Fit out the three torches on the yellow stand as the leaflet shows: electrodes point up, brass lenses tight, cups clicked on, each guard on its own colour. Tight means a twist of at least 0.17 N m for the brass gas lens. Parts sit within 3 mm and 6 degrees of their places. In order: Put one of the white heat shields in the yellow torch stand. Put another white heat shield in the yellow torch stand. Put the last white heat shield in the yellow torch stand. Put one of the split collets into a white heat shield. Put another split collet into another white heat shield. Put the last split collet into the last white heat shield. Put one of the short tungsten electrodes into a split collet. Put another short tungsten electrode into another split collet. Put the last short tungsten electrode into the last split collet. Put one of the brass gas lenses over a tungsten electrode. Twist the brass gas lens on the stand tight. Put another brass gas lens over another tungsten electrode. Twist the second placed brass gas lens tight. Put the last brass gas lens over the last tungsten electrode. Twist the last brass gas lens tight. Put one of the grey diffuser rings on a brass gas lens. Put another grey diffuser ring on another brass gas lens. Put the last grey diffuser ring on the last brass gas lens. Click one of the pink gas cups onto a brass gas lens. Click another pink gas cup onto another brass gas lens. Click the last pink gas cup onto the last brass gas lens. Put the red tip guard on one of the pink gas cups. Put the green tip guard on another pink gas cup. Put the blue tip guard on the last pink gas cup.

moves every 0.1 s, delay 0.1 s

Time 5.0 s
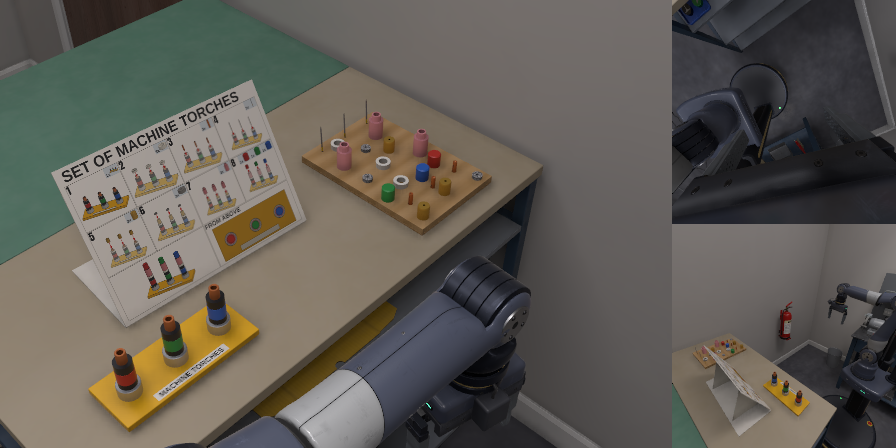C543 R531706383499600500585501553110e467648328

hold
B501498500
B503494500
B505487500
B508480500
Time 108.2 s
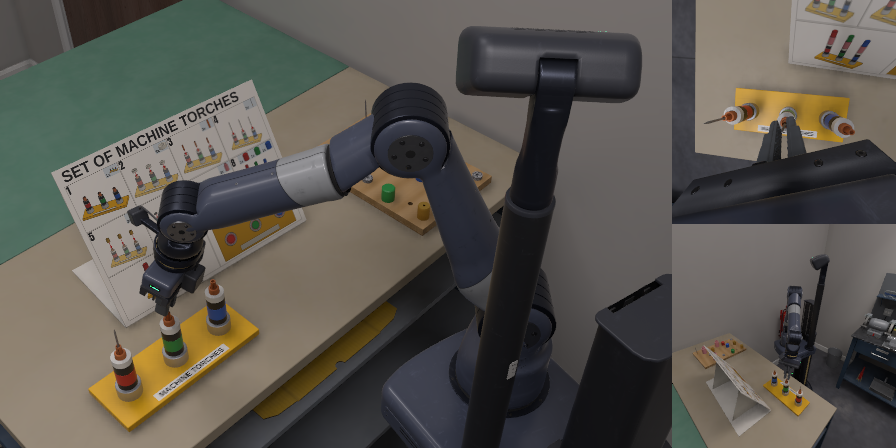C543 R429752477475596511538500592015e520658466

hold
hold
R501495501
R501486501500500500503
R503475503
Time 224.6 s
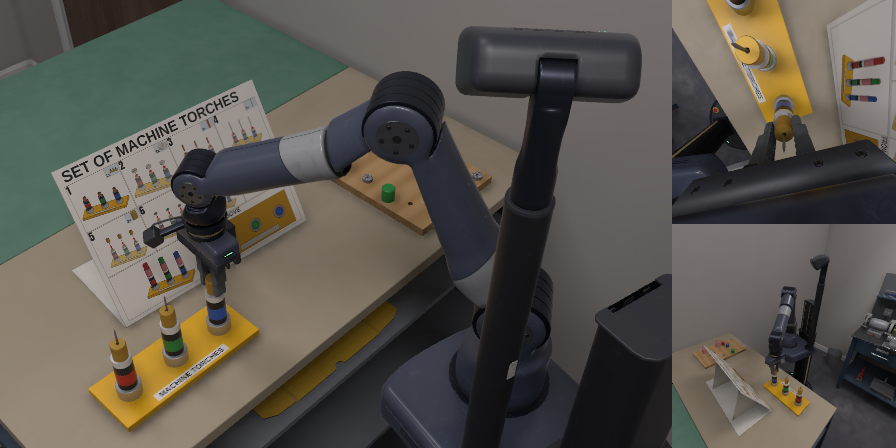C543 R446758493500600500452500588024e519660475

R502500500499559500500
R502500500499559500500
R502500500499559500500
R502500500499560500500
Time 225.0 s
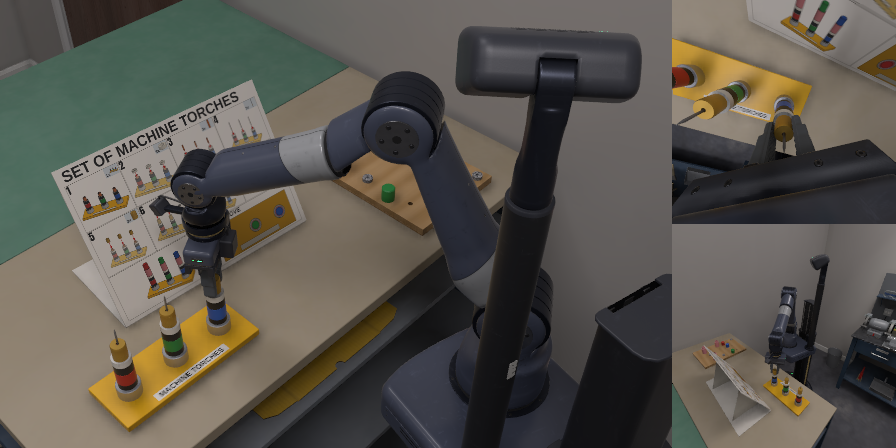C543 R446758493500600500537500593024e519660475

R502500500499560500500
R502500500499559500500
R502500500499558500500
R502500500499559501500
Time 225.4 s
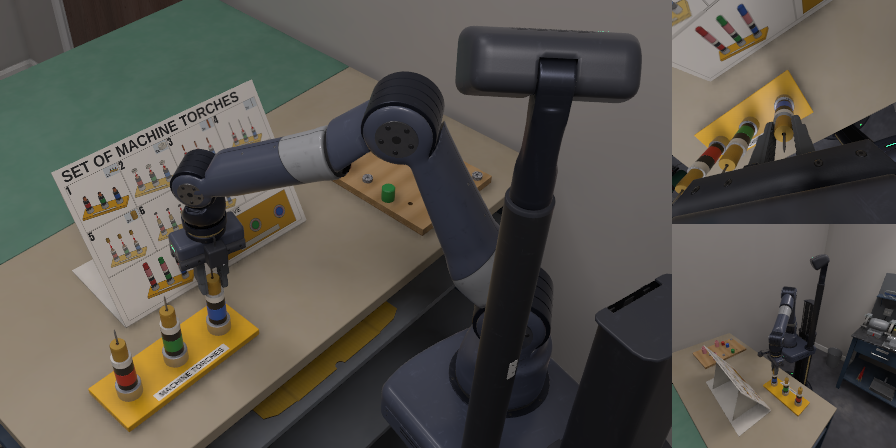C543 R446758493500600500596500529024e519660475

R502500500499560501500
R501500500500558501500
R501500500500559500500
R501500500499560501500
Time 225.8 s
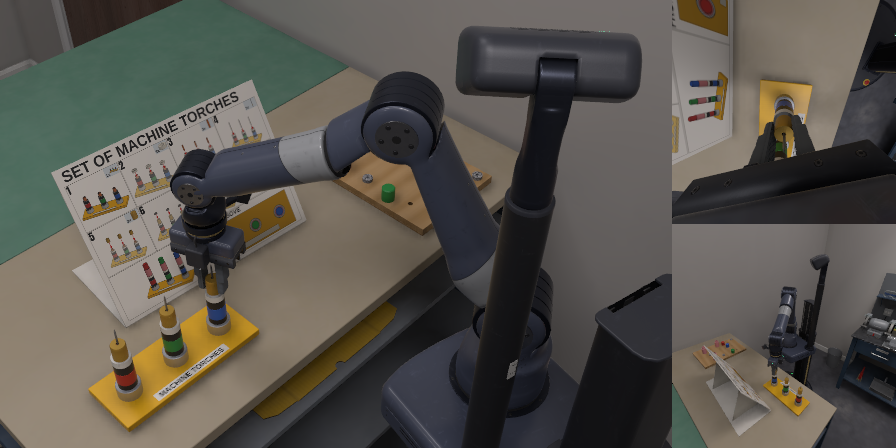C543 R446758493500600500583500444024e519660475

R501500500500560501500
R501500500500559500500
R501500500500555500500
R501500500500533500500
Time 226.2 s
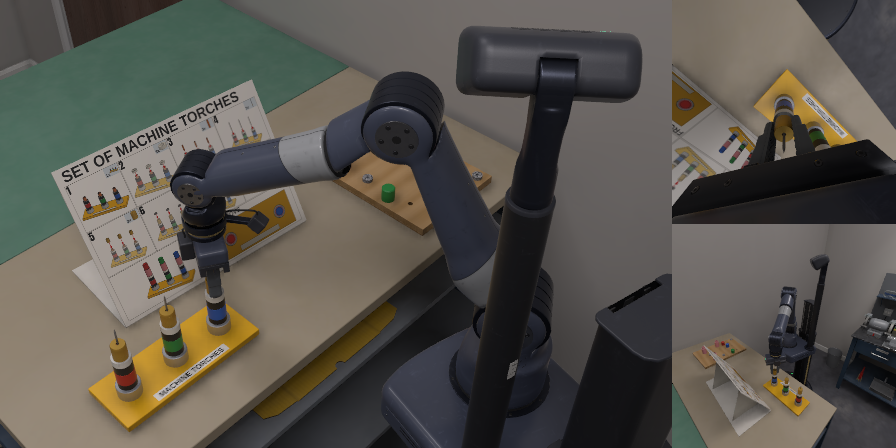C543 R446758493500600500503500400024e519660474

R501500500500513500500
hold
hold
R501500500500475500510
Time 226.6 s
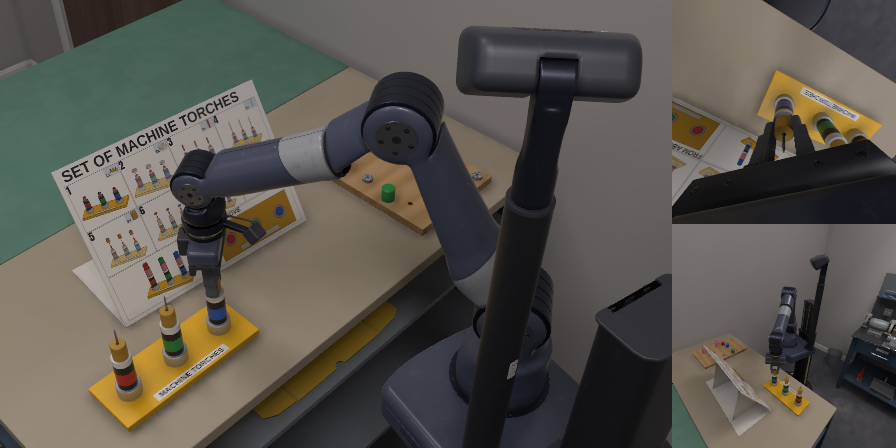C543 R446758493500600500498500400024e519660474

R501500500500450500506
R501499501500442500500
R502499501500441500500
R502499500500440500500
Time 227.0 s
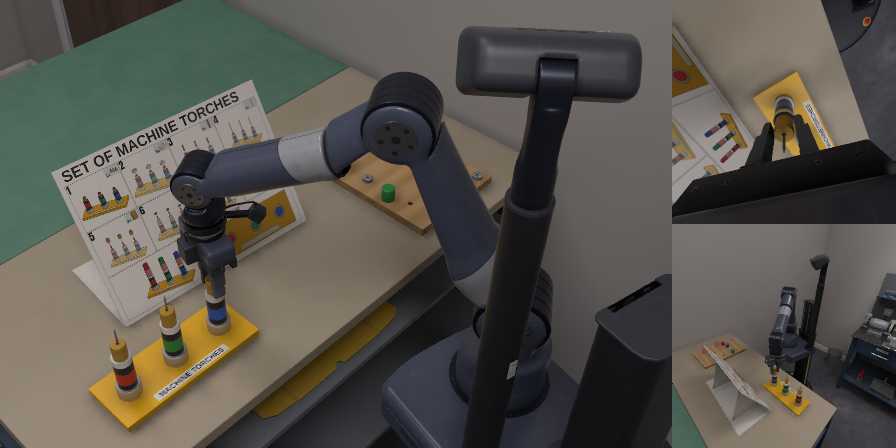C543 R446758493500600500579500439030e519660475

R501499500500442500500
R501499500500441500500
R501499500501441500500
R501499500501440500500
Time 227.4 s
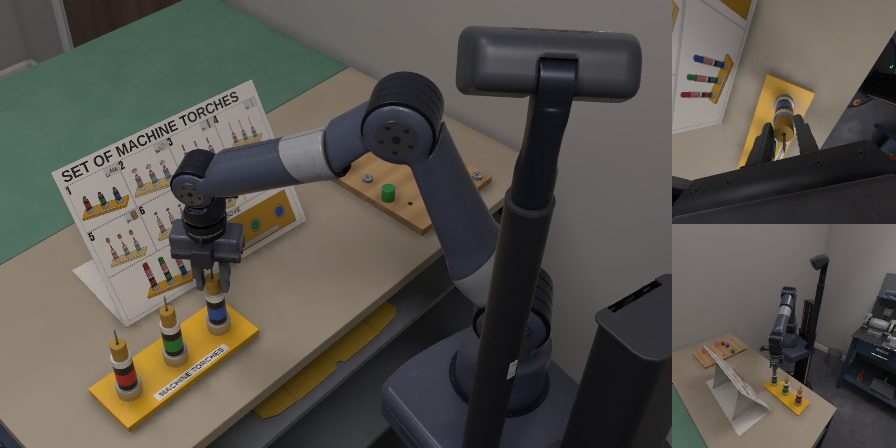C543 R446758493500600500599500513030e519660474

R501500500500442500500
R501500500500441500500
R502499500500441500500
R502499500500441500500
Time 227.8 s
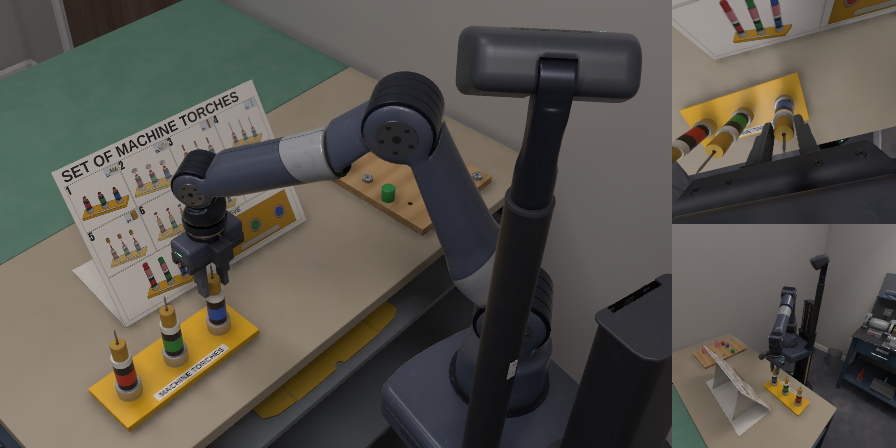C543 R446758493500600500552500585030e519660475

R501499501501441500500
R501500500501441500500
R501499500501440500500
R501499500500441500500
